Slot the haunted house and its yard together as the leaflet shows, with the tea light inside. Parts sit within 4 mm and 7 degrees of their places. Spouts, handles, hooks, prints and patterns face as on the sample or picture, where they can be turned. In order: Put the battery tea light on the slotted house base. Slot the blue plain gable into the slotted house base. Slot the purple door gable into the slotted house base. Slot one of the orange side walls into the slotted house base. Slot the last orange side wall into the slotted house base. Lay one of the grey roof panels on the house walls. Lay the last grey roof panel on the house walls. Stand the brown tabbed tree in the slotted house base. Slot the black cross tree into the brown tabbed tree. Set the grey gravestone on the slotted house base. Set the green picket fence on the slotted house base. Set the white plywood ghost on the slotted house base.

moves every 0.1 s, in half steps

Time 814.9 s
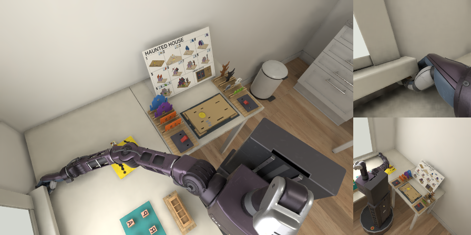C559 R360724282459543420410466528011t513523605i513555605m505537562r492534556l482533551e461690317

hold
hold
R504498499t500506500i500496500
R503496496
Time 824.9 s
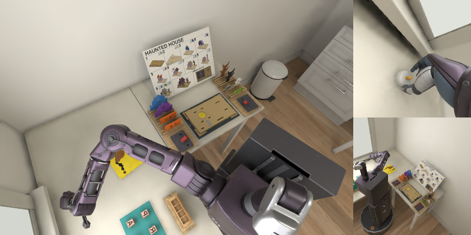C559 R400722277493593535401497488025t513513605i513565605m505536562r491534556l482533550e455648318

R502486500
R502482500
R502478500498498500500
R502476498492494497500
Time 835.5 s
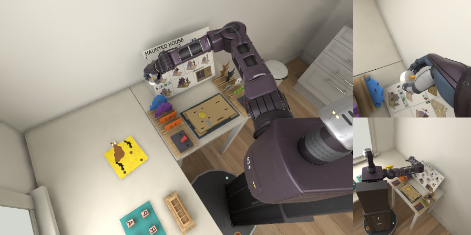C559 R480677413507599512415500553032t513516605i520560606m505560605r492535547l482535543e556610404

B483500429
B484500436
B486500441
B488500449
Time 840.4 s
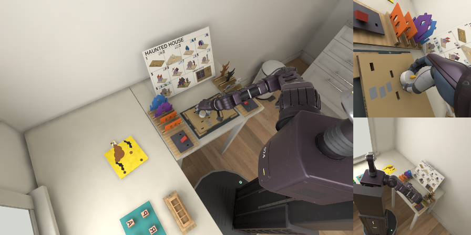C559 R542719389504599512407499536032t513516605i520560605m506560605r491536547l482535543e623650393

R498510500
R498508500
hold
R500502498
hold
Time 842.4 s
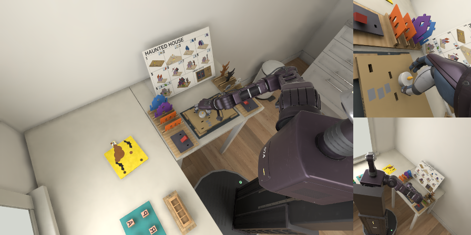C559 R542718390503599512407499536048t513509605i520570606m505570605r491535554l482532549e623650393

R500488498e499484504
R500476498e497472504
R498464498e498462502
R498454498e500454502
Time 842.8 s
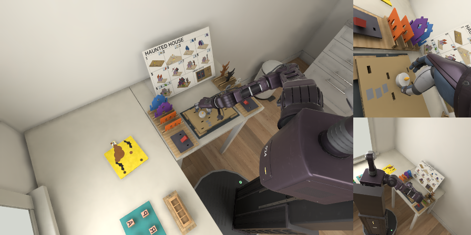C559 R542714390503599512407499536048t513509605i520570606m505570605r491534555l482532550e623645394

R498444498e499446504
R500442498e501444504
R498448498e500448502
R498454498e500452500
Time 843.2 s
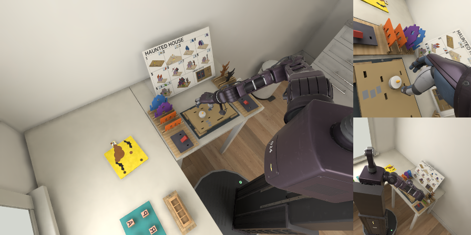C559 R542703389503599512407499536048t513509605i520570606m505570605r491534555l482532550e623635394

R498454500e500452500
R500452500e502452500
R500454498e502454500
R498456498e500456500
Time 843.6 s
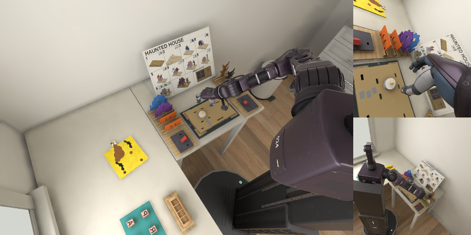C559 R542694390503599512407499536048t513509605i520570606m505570605r491534555l482532550e623626394

R498454498e500454500
R498454498e500452500
R500454498e500452500
R498456498e500454500
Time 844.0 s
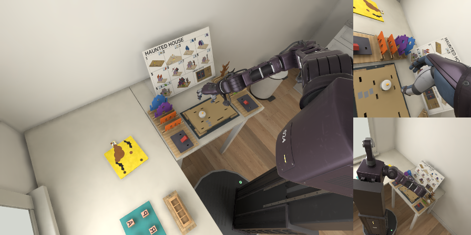C559 R542686389503599512407499536048t513509605i520570606m505570605r491534555l482532550e623617394

R498454498e500452500
R498450498e500450500
R498450500e500450500
R500458498e500454498
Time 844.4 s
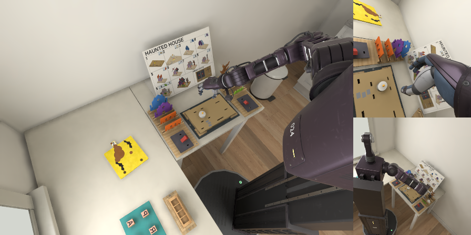C559 R542676390503599512407499536048t513509605i520570606m505570605r491534555l482532550e623608394

R500468498e501464496
R498480498e501476496
hold
hold
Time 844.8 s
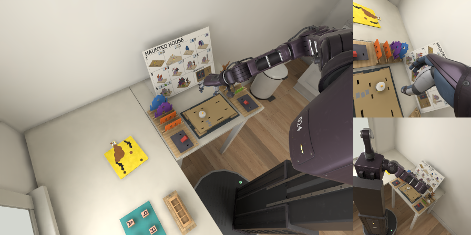C559 R542672389503599512407499536048t513509605i520570606m505570605r491534555l482532550e623603393

hold
hold
hold
R492496501500504502500t500510500i500490500m500489500
R481494503499508506500t500503500i500499500m500498500
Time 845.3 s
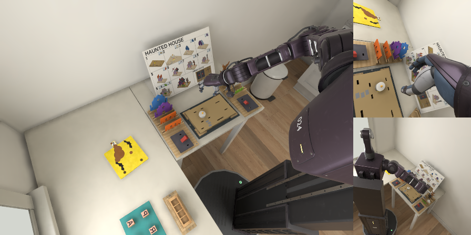C559 R542672390503599512407499537045t513511605i520568606m505568606r491534555l482532550e623603393

R462492508496516514500t500508499i500496499m500496499r500500498l500501499
R444490512493524519500i500495500m500495500r500500501l500501500
R420494518490528525500i500495500m500495500r500500501
R402502521488530526500t500503500i500495500m500496500
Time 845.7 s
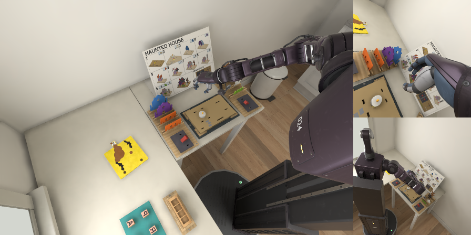C559 R532670392493599508414490550031t513518604i520561606m505561605r491534555l482533549e619611389

R389516526484532526500t500503500i500498500
R384526529482532524500t500501500
R384540529481530521500t500502500i500498500m500497500r500500499
R389548528479530521500t499499500i500499500m500499500r501500500e395548458
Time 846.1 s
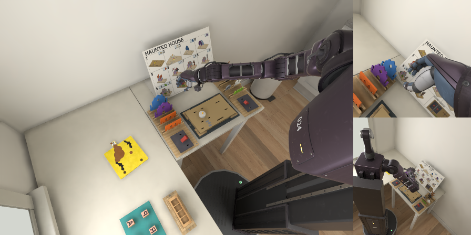C559 R510675398478598499428485568026t513520604i520559605m505559605r491534556l482533550e603625380

R395552525475530518500r501500500
R403554524475528516500i500501500m500501500r500500501
R421550516478522511500r499500500
R440546509485516508500
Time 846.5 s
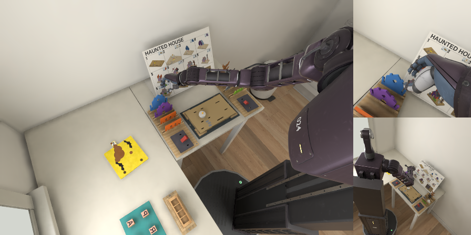C559 R490685402467594488443490582027t512519604i520559605m505559605r492534556l482533550e582630373

R465536503491510505500
R482526497
R496512497
hold
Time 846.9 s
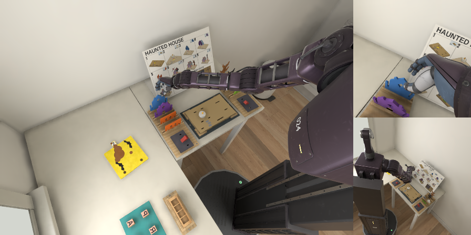C559 R485691402465592486447493584027t512519604i520559605m505559605r491534556l482533550e574630369

hold
hold
hold
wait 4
R497510495t500504500i500495500m500495500
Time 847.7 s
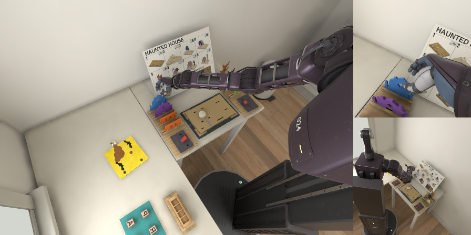C559 R485691402465592486447492584027t512519604i520559605m505559605r491534556l482533550e574630369

R493522495
R489534494500502498500t500504500i500494500m500495500
R487534494t500504500i500494500m500495500
R489530494i500494500m500495500
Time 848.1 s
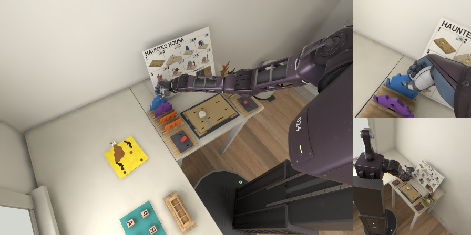C559 R483697402465593486447493585015t512524604i520552606m505552605r491534556l482533550e569630367

R491520495t500503500i500494500m500495500
Rt500504500i500494500m500495500
Rt500504500i500494500m500495500
R502498498t500504501i500494500m500495500
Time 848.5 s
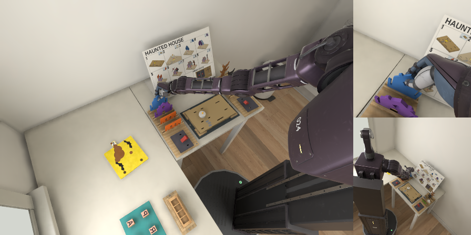C559 R482700401465593486447493585006t513528604i520546606m505547605r491534556l482533550e565629365

Rt500504500m500495499
Rt501506498i498495498m500497498
Rt502522490i496489495m499491494r500500498l501500499
Rt505534481i495484492m499486491l501500498
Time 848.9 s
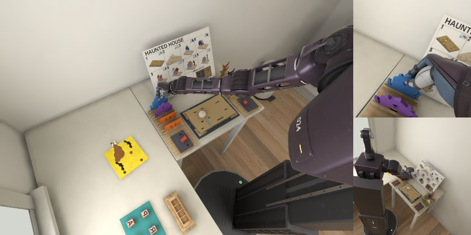C559 R482700401465593486448493585000t512529604i519541605m504542604r491534555l482533549e565629365

Rt506538476i495482490m499485490r500500497
Rt506538477i495481490m500485491l500500498
Ri494480489m499484490r500500498l500500498
Rr500500498
R500494498r500500498l501501498
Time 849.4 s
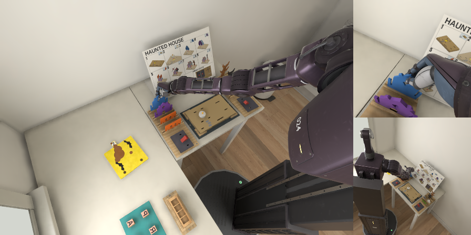C559 R483700401465593486448493585000t512531604i520542606m505542604r491533552l482533547e565629365

R500486498
R502470498r500500498l500500498
R504450499
R520436501504502501500
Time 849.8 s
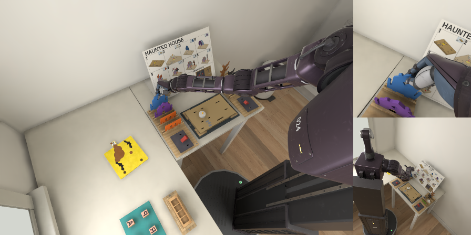C559 R483695402465593486448493585000t512531604i520542606m505543604r492533550l482534544e569630367

R549430509508504501500r500501498l500501499
R580442516512504500500
R604462522514504500500e615504526
R619484518512504500500
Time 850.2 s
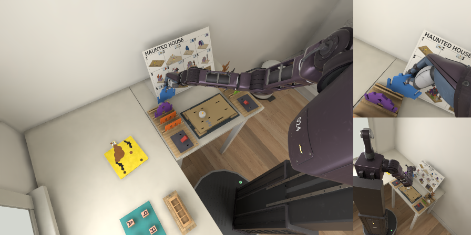C559 R496684405465593494450487586000t512531604i520542605m505543604r492534548l482535543e587632371

R624496509510502502500
R625498493
R623498476500498502500
R617504463494498501500
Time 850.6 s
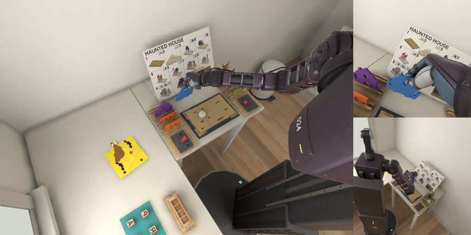C559 R520683405464593498451483585000t512531604i520542605m505543604r492534548l482535543e611631370

R607516460490496502500e601470485
R584532464488494502500
R557546474488494500500
R528550486
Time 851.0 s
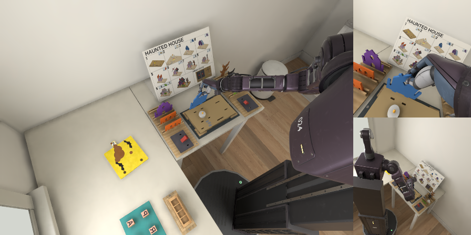C559 R537688398463592490448488585000t512531604i520542605m505543604r492534548l482535543e627626368

R511540494496498499500
R501524496
R498510498498500500500
hold
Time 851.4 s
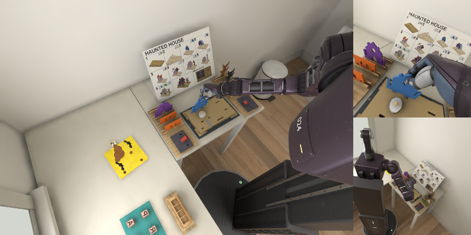C559 R539693397463592488447490584000t512531604i520542605m505543604r492534548l482535543e626627366

hold
hold
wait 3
R496500497
hold
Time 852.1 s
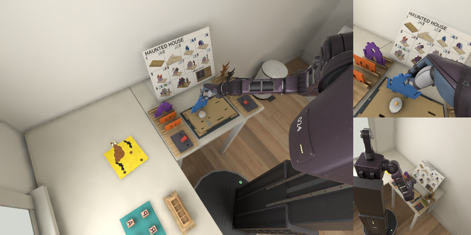C559 R538693397463592487447491585000t512531604i520542605m505543604r492534548l482535543e626627366

Rt506537477m498484491r500501499l500500499
hold
hold
R498502502501506496500
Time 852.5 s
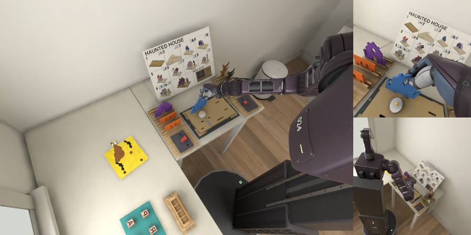C559 R538694397463592487447491585000t512531604i520542605m506543605r492535547l481535542e626628366

R497506504501512494500
R498508502m498483489r500501500
R500508500
R500508498
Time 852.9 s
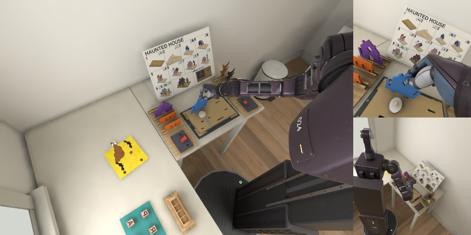C559 R538695398465593490452492587000t512531604i520542605m505543605r492536547l481535542e624629364

R498506498
R498504498
hold
hold
R500498500
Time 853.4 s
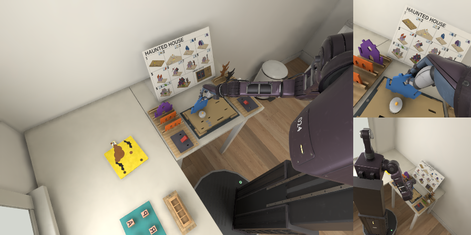C559 R538696398465593490452491587000t512531604i520542605m505543605r492536547l481535542e624630364

R500494500
R498492500
hold
hold
